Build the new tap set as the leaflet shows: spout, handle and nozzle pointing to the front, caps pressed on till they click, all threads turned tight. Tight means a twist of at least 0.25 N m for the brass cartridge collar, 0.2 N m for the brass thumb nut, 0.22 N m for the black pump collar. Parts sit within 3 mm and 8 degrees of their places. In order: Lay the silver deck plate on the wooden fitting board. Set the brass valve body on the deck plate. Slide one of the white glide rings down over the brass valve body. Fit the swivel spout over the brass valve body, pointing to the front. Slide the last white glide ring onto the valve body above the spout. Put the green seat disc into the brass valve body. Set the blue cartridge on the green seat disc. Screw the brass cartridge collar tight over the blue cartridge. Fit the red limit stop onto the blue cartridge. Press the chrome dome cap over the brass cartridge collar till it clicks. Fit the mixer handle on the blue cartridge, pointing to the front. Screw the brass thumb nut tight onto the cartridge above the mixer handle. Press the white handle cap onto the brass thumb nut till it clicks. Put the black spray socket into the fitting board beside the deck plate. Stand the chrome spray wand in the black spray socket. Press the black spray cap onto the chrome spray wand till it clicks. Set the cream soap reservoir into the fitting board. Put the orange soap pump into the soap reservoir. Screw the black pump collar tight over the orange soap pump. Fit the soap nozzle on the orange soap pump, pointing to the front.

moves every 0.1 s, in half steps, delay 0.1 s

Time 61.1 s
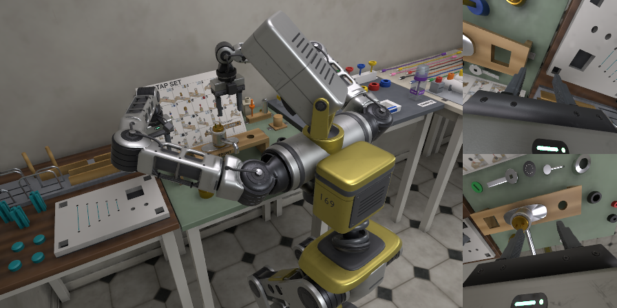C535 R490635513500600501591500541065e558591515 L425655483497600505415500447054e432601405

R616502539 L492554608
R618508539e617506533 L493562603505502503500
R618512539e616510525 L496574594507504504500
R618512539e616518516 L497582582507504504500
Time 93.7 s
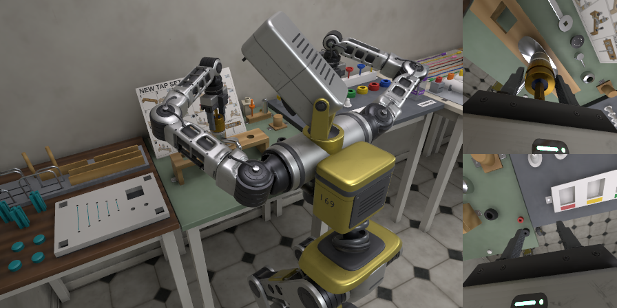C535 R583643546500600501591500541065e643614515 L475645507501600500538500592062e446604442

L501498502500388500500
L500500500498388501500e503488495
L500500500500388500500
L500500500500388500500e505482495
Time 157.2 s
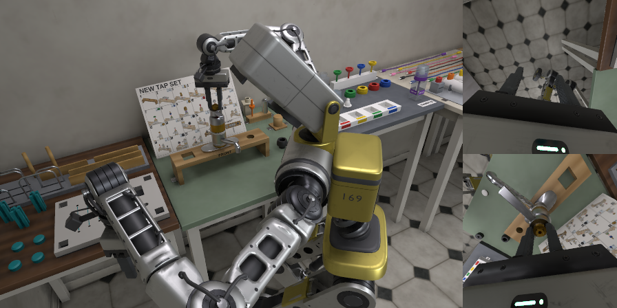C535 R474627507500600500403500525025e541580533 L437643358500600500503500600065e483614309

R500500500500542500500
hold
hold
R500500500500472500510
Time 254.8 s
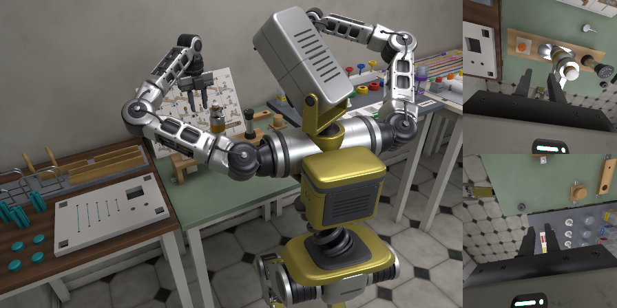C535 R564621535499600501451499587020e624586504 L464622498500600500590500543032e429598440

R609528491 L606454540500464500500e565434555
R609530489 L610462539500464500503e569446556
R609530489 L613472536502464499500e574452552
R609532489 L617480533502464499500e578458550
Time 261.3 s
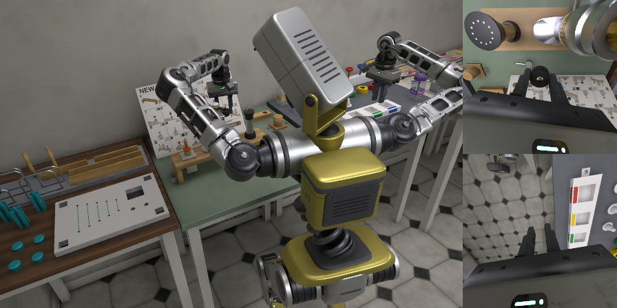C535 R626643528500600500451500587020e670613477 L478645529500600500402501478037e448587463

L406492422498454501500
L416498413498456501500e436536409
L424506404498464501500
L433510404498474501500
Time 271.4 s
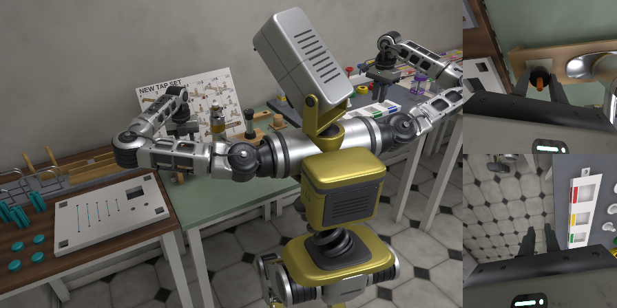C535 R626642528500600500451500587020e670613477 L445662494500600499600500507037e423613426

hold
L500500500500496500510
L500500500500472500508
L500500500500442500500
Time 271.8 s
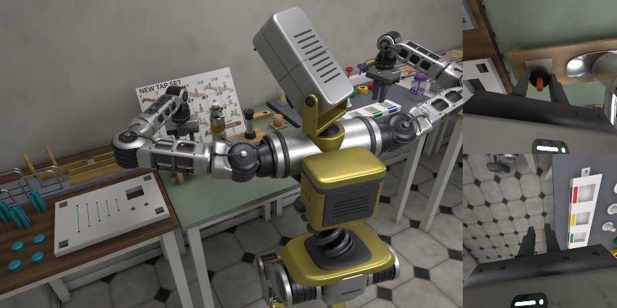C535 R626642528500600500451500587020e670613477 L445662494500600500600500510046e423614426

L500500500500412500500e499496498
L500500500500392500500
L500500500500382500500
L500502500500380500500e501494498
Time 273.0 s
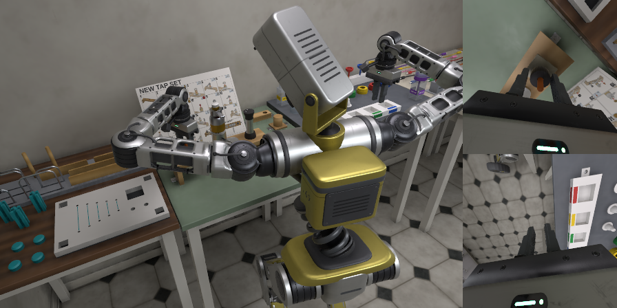C535 R626642528500600500451500587020e670613477 L445662494500600500418500557045e423613425

L500498500500382500500
L500500500500382500500
L498500501500380500500
L500500500500380500500e500496500
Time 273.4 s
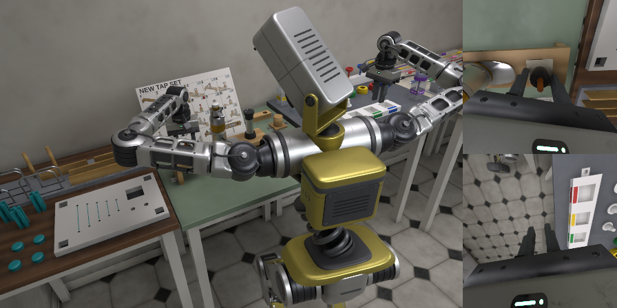C535 R626642528500600500451500587020e670613477 L445662494499600500403500474045e423612425

L500500500500380500500
L500500500500384500500
L500500500500402500500e501494498
L500500500500428500488
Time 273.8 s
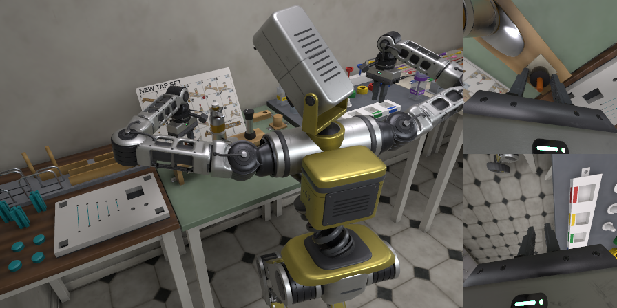C535 R626642528500600500451500587020e670613477 L445662494499600500456500410045e423611426

L500500500502484499500
L500502500500542500500
L500502500500586500500
L500502500500610500500e499500498
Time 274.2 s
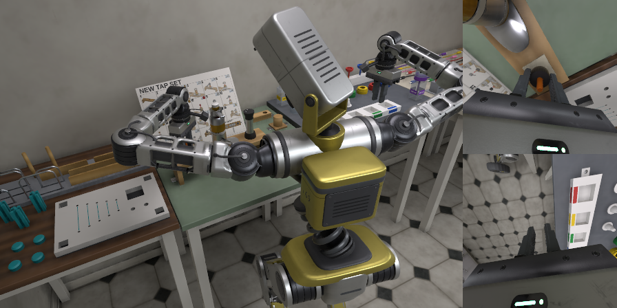C535 R626642528500600500451500587020e670613477 L445662494499600500455499411037e423611425

L500502500500618500500
L500502500500620500500
L501502502500620500500
L501502502500618500500e500500500
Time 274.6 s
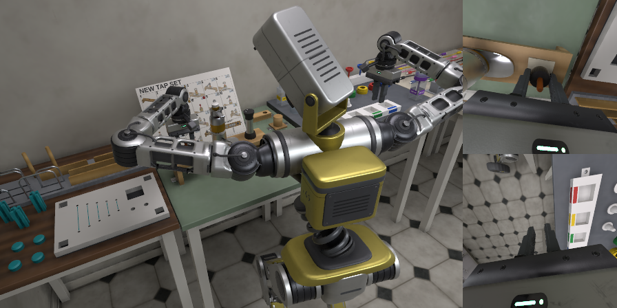C535 R626642528500600500451500587020e670613477 L445662494499600500403500476037e423612425

L501502502500618500500
L501502502500618500500
L501502502500618500500
L501502502500620500500e500500500
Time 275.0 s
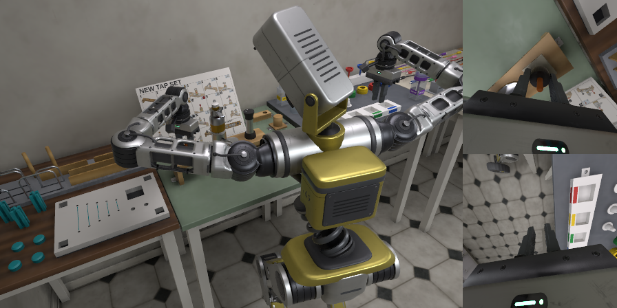C535 R626642528500600500451500587020e670613477 L445663494500600501419500559037e423612425

L502502501500620500500
L502502501500618500500
L502502499500618500500
L502502499499618498500e501500502
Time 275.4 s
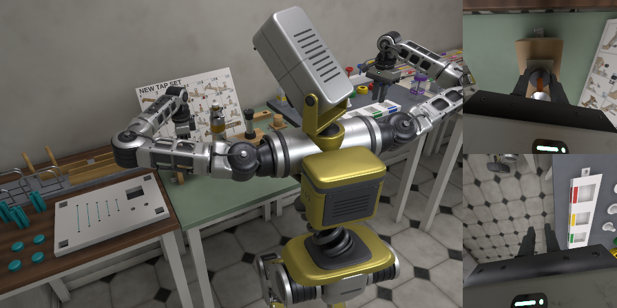C535 R626642528500600500451500587020e670613477 L445663494500600500493500600037e423613425

L502502499500620500500
L501502502500616500500
L500502500500600500500
L500502500500578500500e500498500
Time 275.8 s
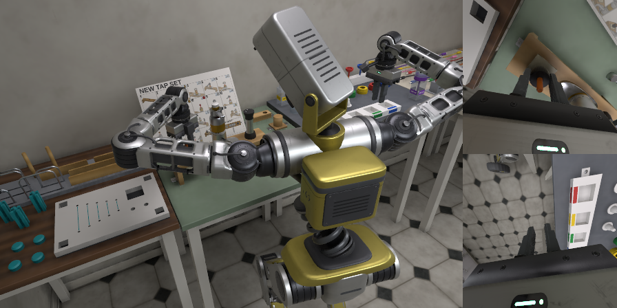C535 R626642528500600500451500587020e670613477 L445663494500600500570500571037e422613426

L502502499500544500500
hold
hold
hold
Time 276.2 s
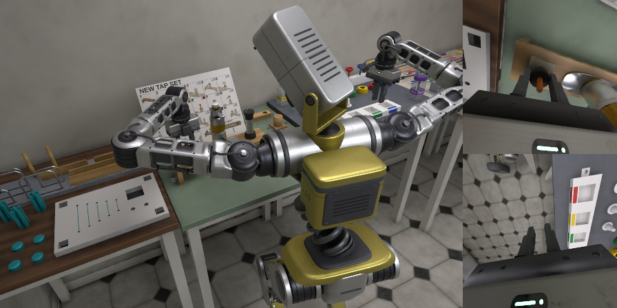C535 R626642528500600500451500587020e670613477 L445663494500600500587500549037e422613426

L500502500500500500490
hold
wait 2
L500502500500504500500
L500502500500514500500
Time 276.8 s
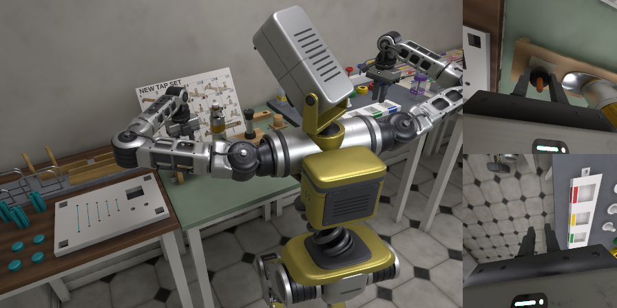C535 R626642528500600500451500587020e670613477 L445663494500600500587500549037e422613426

L500502500500524500500
L500502500500532500500
L500502500500536500500
L500502500500536500500
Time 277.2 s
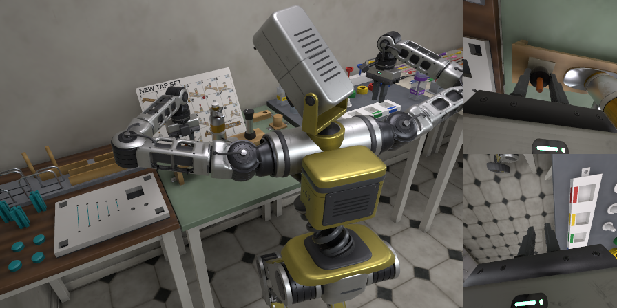C535 R626642528500600500451500587020e670613477 L445663494500600500594500534037e422613426

L500502500500534500500
L500502500500528500500
L500502500500520500500
hold
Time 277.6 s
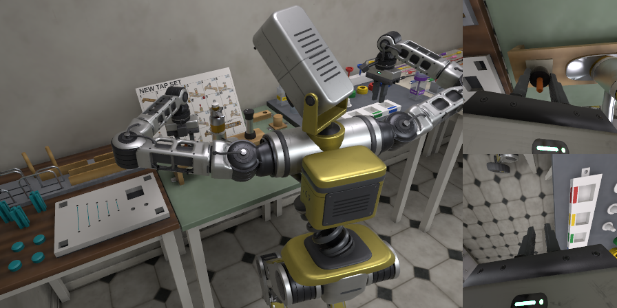C535 R626642528500600500451500587020e670613477 L445663494500600499599500510037e422614426

hold
hold
L500502500500470500510
L500502500500438500508e501494498
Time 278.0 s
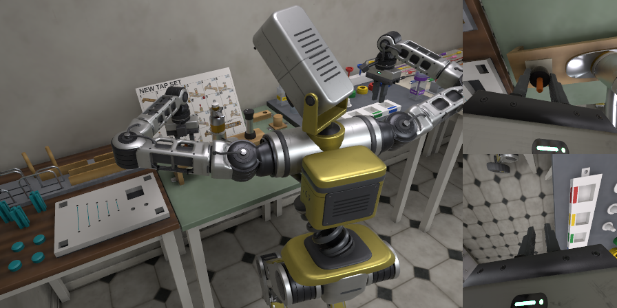C535 R626642528500600500451500587020e670613477 L445663494500600499600500506037e422614426

L500500500500412500500
L501498502500394500500
L500498500500384500500
L500500500500386500500e501492498
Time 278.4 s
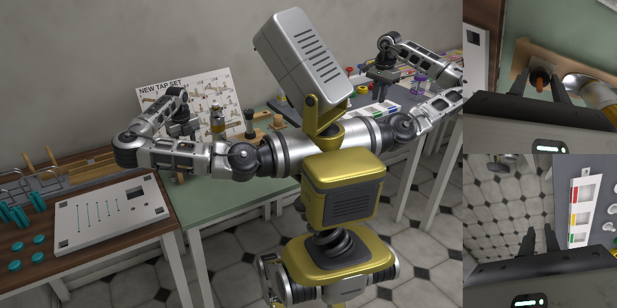C535 R626642528500600500451500587020e670613477 L445663494501600500579500561045e422613426

L500500500500402500500
L500500500500424500500
L500500500500458500500
L500500500500486500500
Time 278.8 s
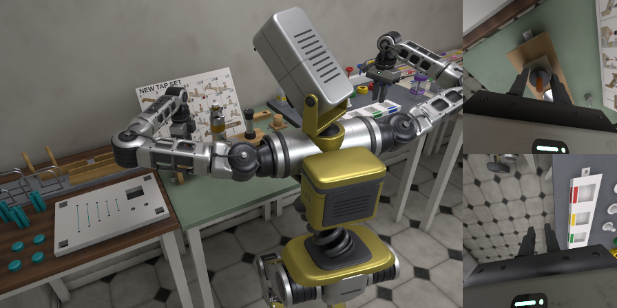C535 R626642528500600500451500587020e670613477 L445663494501600500519500598045e423613425

hold
hold
L500500500500500500481
hold
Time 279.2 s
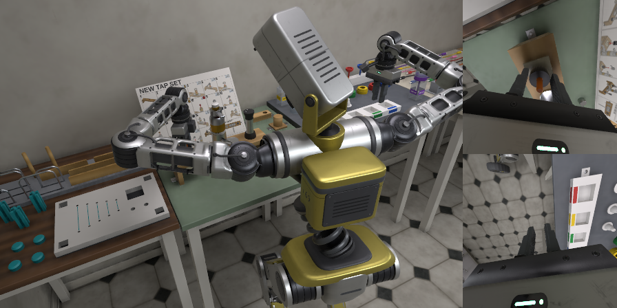C535 R626642528500600500451500587020e670613477 L445663494501600500513500599045e423613425

hold
hold
L500500500500504500500
L500500500500514500500
L500500500500524500500
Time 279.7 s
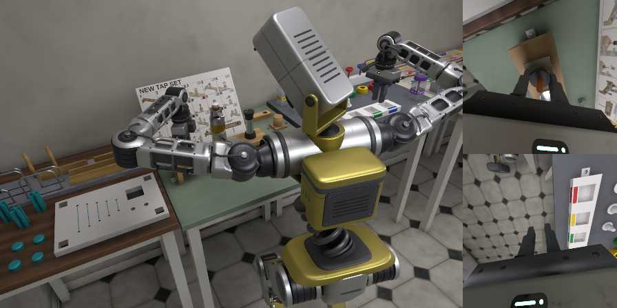C535 R626642528500600500451500587020e670613477 L445663494501600500514500599036e423613425

L500500500500530500500
L500500500500534500500
L501500502500538500500
L501500502501540502500
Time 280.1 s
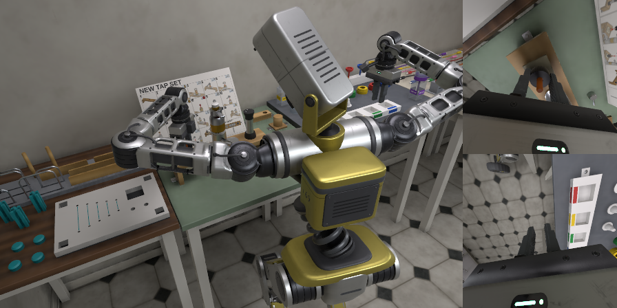C535 R626642528500600500451500587020e670613477 L445663494501600500533500594036e423613425

L500500500500494500500
hold
hold
hold
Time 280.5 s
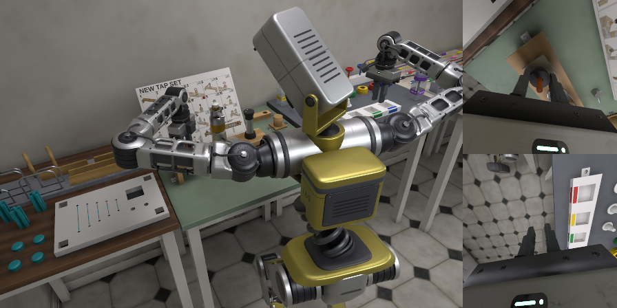C535 R626642528500600500451500587020e670613477 L445663494501600500538500593037e422613425

hold
L500500500500504500500
L502500499501512502500
L502500499501516502500
L500500500500516500500
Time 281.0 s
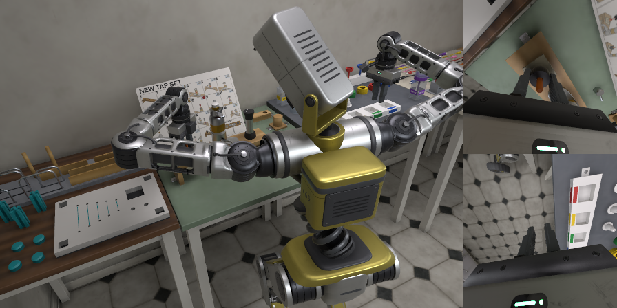C535 R626642528500600500451500587020e670613477 L445663494500600500542500591037e422614425

hold
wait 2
L500500500500500500500
L500500500500496500500
hold
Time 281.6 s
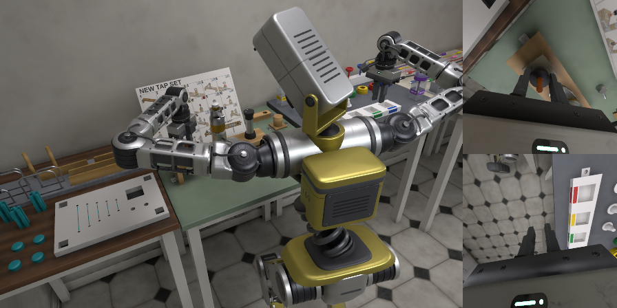C535 R626642528500600500451500587020e670613477 L445663494500600500546500589037e422614425

L500500500500498500511
hold
L500496500
L500476500
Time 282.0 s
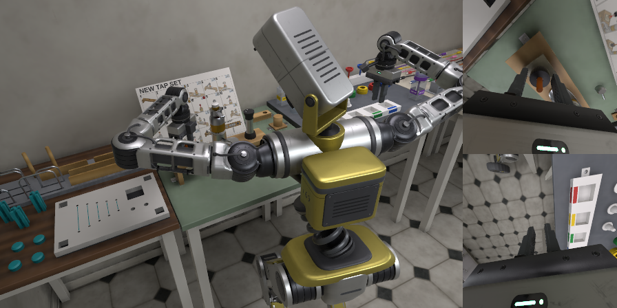C535 R626642528500600500451500587020e670613477 L445663494500600500544500590048e422614425

L500454500
L501438502
L504434507499498498500e508470512
L513446542500492494500
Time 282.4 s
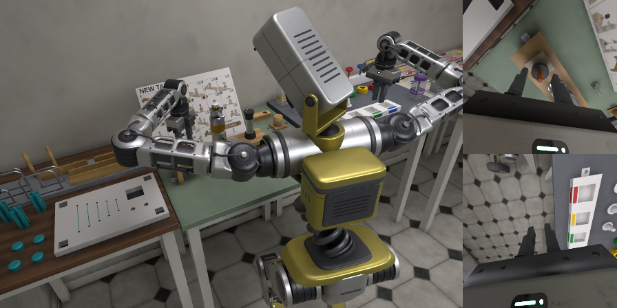C535 R626642528500600500451500587020e670613477 L445654494500600500544500590048e423612426

L527466578501484487497
L541502599501478479500
L553532604501474475500
L561554597501472473500e525504578
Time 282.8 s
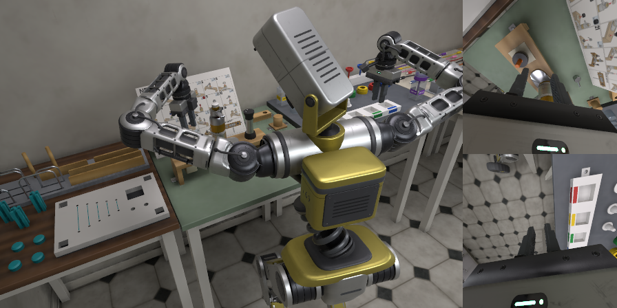C535 R626642528500600500451500587020e670613477 L451647508510600500534496594045e427604438

L568564589499470473500e526512574
L570572583497470472500e528522571
L573576578497472472500e529532569
L575578571495472472500e530544566
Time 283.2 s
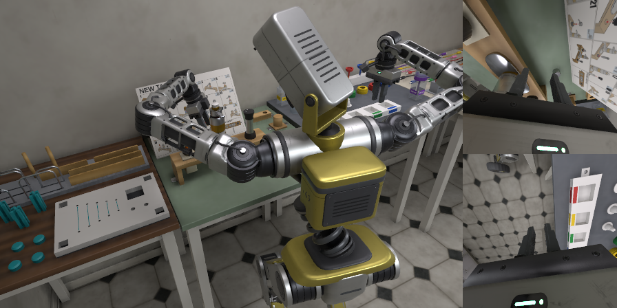C535 R626642528500600500451500587020e670613477 L465660527529596503513493599045e433606455

L575576565493472473500e533548561
L564566551494476477500e531542552
L547552537495482483500
L528534519497490488500
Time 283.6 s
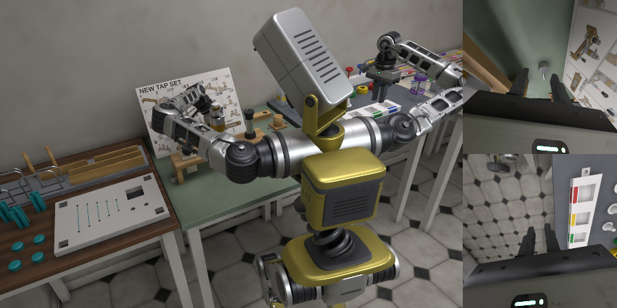C535 R626643529500600500451500587020e670613477 L480675541546589505493498600045e440615468

L514518507
L504506501
hold
hold
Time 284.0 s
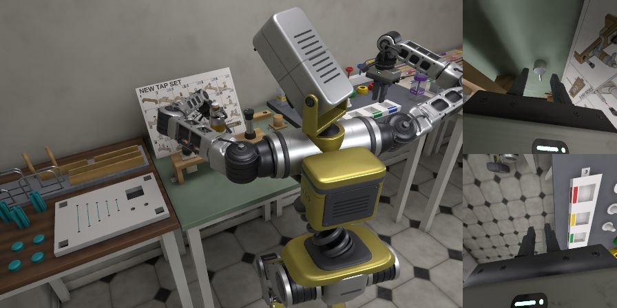C535 R626642528500600500451500587020e670613477 L484680543550586505488500599045e442619471

L508512500
L515524500
L517528502500502500500
L515524502
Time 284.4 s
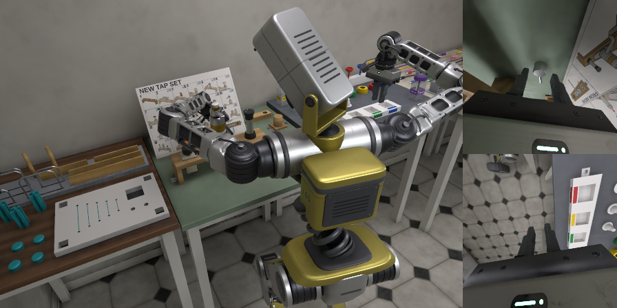C535 R626642528500600500451500587020e670613477 L486683544550586505488500599045e442620472

L511520501
L508516500
hold
hold
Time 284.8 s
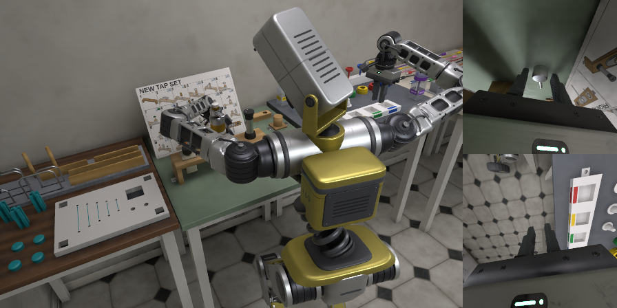C535 R626642528500600500451500587020e670613477 L488687544550586505489500599045e443622473

L500500500501500502478
hold
hold
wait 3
L490484494502504499500
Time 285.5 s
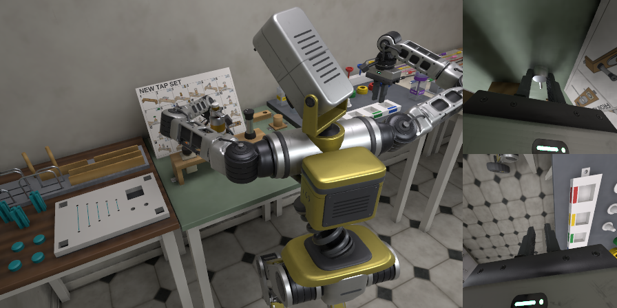C535 R626642528500600500451500587020e670613477 L488687544549587505489500599029e443622473

L475466486503512503500
L452450469503530510500e487468483
L432444456504548514500e487464481
L421436451504558514500e487470481
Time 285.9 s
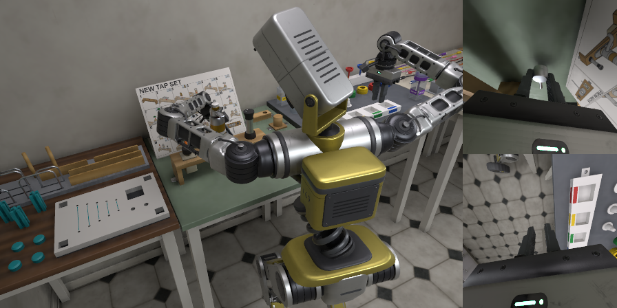C535 R626642528500600500451500587020e670613477 L483681540547588502500498600029e441618470

L418434450501562512500e491472484
L420430449499562511500e496470486
L422426450498562509500e499470490
L428420449497564505500e501468489
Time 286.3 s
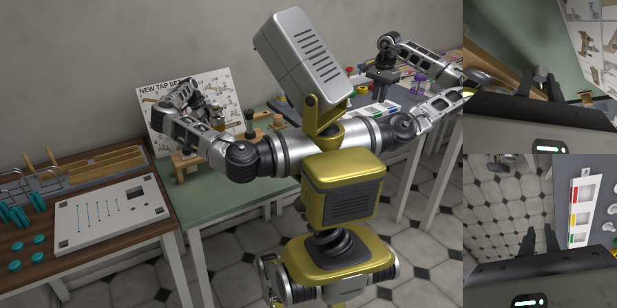C535 R626643528500600500451500587020e670613477 L466667530536592485543498590029e439612466

L437418442494564502500
L450424429492564500500
L462434413489562499500e485464460
L471456400488562495500e481452445
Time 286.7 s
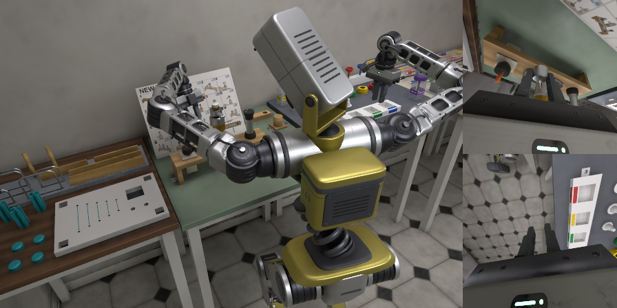C535 R626642529500600500451500587020e670613477 L452650517523592468579501561029e438606463

L474476395488558493500e481452437
L478494413487546491500e487462445
L483504436490532492500e492476463
L489508468493518498500e497490480
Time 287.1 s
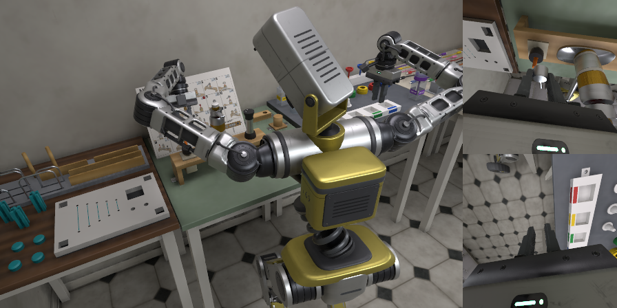C535 R626642528500600500451500587020e670613477 L447644497511588454597500525029e434597450

L497508488
L499506498
L500502500500500500500
hold
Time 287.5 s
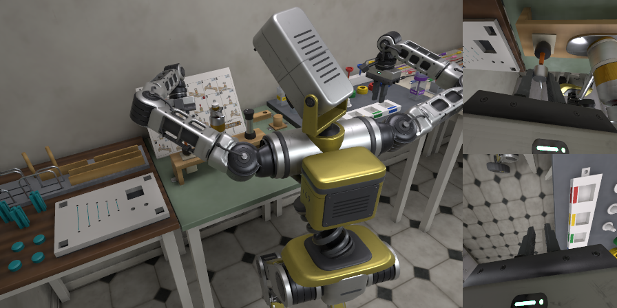C535 R626642528500600500451500587020e670613477 L445645493508587451599500517029e434595448

hold
L500510500500502500500
L498518501500504500500
L498518501
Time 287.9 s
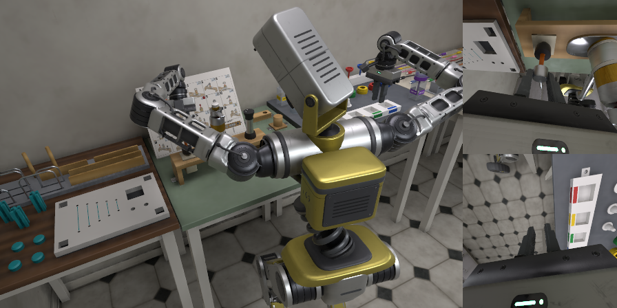C535 R626642528500600500451500587020e670613477 L445647493508587451599500516029e433596448

L501514502
L501514502
L500514500
L500514500
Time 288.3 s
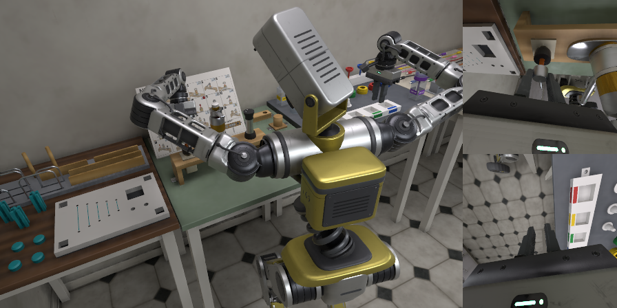C535 R626642528500600500451500587020e670613477 L445650493508587451599500515029e433597448

L500512500
L500508500
hold
hold
L500500500
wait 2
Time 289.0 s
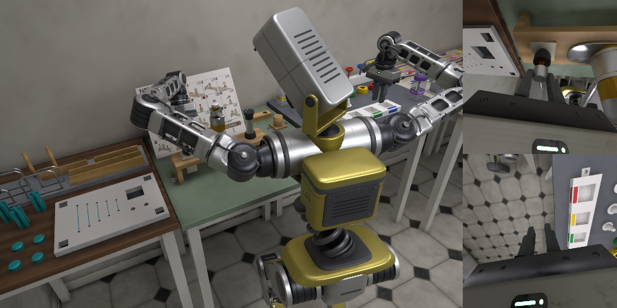C535 R626642528500600500451500587020e670613477 L445652493508587451599500515028e433598449

hold
L500500500500500500512
hold
hold
hold
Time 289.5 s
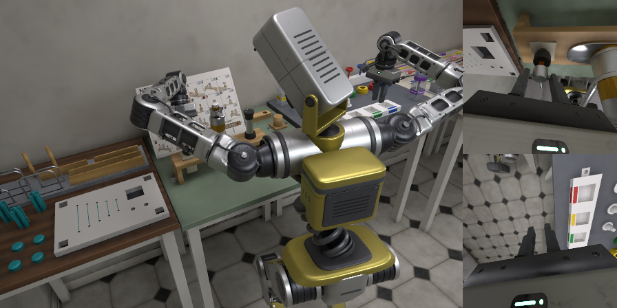C535 R626642528500600500451500587020e670613477 L445652493508587451599500515040e433598448

L500494500
L500476500
L506456500504500501510
L523438500515500502500
L540428495524500504514e500468463
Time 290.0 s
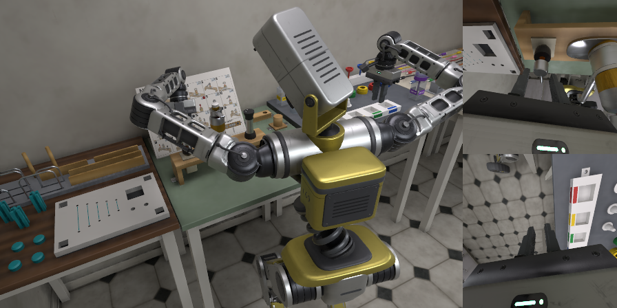C535 R626642528500600500451500587020e670613477 L446647493507587452599500515050e433597448

L557422487528500505500e500466454
L565422480532500504512e501470450
L566426470532500504500e498476445
L562428461532500504500e498480445
